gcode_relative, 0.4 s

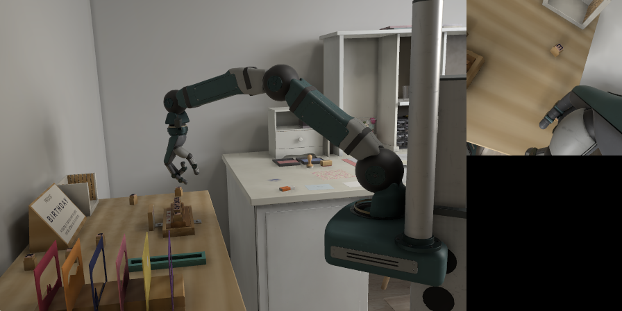R 631 43 893, -56 -22 -80, 74 29 -61, 19, tips 15 23 124, 15 71 125, 6 43 74. Base. Camera -183 1054 1204, 53 -83 -19, -85 -53 -4

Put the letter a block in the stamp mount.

M100 (base) 33.9 0.0 0.0
